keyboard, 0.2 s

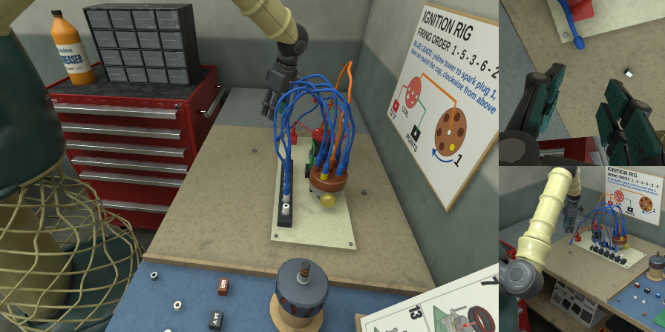R 79 388 815, -17 97 16, -64 2 -77, 48. Base. Camera 520, -1 61 79, 100 1 0

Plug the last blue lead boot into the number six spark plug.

> d2 f20 w16 i2 e1 j4 z3
